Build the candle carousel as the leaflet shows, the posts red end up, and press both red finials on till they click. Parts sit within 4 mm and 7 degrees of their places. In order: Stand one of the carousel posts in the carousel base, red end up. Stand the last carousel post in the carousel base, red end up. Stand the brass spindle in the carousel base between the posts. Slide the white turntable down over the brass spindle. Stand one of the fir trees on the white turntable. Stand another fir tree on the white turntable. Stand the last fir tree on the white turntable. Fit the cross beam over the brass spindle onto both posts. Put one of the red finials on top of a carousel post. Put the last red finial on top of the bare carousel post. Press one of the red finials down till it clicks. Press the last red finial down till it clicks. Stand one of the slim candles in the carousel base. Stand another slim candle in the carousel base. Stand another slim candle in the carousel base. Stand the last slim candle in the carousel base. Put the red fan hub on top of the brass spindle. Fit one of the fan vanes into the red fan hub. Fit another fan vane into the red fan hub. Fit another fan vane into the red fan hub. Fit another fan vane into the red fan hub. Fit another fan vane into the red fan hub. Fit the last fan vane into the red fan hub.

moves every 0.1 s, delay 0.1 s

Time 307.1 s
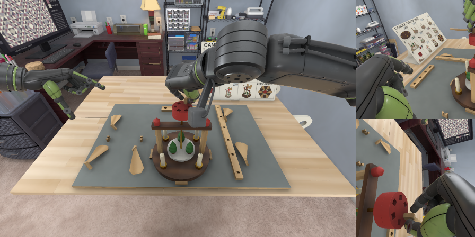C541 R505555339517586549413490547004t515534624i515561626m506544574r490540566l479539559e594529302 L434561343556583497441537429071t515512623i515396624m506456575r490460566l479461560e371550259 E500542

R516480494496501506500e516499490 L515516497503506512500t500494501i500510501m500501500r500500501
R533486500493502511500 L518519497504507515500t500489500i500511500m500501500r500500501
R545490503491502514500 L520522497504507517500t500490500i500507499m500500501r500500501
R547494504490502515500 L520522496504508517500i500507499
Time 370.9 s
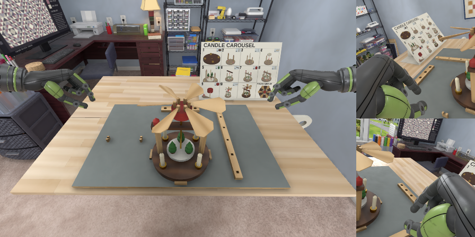C541 R571559344444583498440462571004t515533624i515561625m506544574r490541566l478539559e631551260 L434561344556583497441538429004t515467624i515439626m506457574r490460566l479461559e370553260 E500542

hold
hold
hold
hold
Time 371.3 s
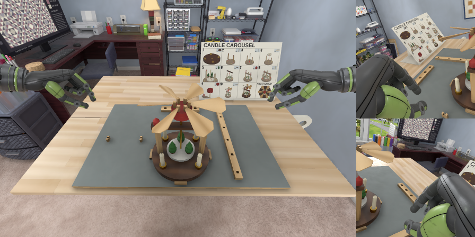C541 R571559344444583497440462571004t515533624i515561625m506544574r490541566l478539559e631551260 L434561344556583497441538429004t515467624i515439626m506457574r490460566l479461559e370553260 E500542

hold
hold
hold
hold
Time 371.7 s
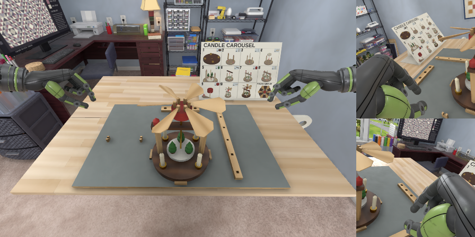C541 R571559344444583497440462571004t515533624i515561625m506544574r490541566l478539559e631551260 L434561344556583497441538429004t515467624i515439626m506457574r490460566l479461559e370553260 E500542

hold
hold
hold
hold
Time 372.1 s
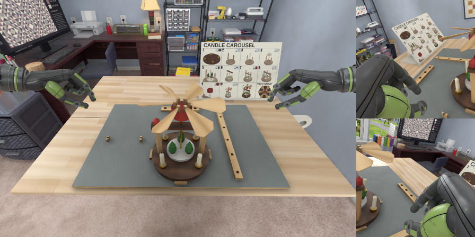C541 R571559344444583497440462571004t515533624i515561625m506544574r490541566l478539559e631551260 L434561344556583497441538429004t515467624i515439626m506457574r490460566l479461559e370553260 E500542

done
